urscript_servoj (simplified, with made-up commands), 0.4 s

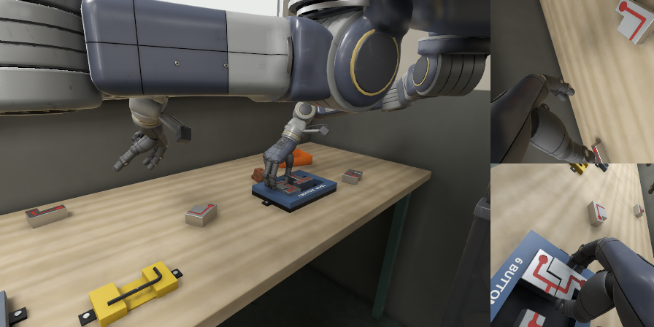R joints 47 75 -104 95 101 -51 -52, 423 -82 49, 1 0 -100, 0 100 0, 45, tips 16 15 125, 23 75 125, 6 75 126, -10 43 56, -22 42 51. L joints 74 90 -96 108 67 -48 -32, 517 319 166, 43 48 -77, -50 83 24, 88, tips 15 5 125, 24 -99 125, 6 -98 125, -10 -40 66, -22 -39 59. Torso joints 588. Base. Camera -105 518 377, 72 -62 -32, -65 -76 2
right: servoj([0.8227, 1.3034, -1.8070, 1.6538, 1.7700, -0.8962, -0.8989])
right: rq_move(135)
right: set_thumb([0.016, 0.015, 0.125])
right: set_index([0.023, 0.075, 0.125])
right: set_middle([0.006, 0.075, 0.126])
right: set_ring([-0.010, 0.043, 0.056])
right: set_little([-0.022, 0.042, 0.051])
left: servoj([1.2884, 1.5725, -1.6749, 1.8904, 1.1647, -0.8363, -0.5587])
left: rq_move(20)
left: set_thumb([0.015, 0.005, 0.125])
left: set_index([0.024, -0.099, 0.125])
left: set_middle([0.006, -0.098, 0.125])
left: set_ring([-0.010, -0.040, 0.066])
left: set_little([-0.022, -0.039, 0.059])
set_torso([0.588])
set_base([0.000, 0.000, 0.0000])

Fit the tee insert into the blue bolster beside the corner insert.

right: servoj([0.8237, 1.3080, -1.8007, 1.6545, 1.7746, -0.9003, -0.8980])
right: rq_move(174)
right: set_thumb([0.019, 0.058, 0.110])
right: set_index([0.022, 0.054, 0.119])
right: set_middle([0.005, 0.053, 0.118])
right: set_ring([-0.011, 0.044, 0.055])
right: set_little([-0.021, 0.042, 0.051])
left: servoj([1.2895, 1.5724, -1.6752, 1.8912, 1.1638, -0.8359, -0.5584])
left: rq_move(19)
left: set_thumb([0.015, 0.006, 0.125])
left: set_middle([0.006, -0.099, 0.125])
set_base([0.000, 0.000, -0.0001])
